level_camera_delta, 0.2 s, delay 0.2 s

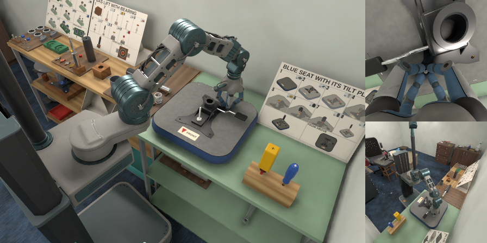R 234 837 923, 0 100 -1, 13 1 99, 15, tips 0 -16 157, 16 0 157, 0 17 158, -18 0 157. Base. Camera 921, 2 72 69, 100 -2 0

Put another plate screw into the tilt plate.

R499475500500500500502t500499500i500500500m500500500r499500501 B500500500
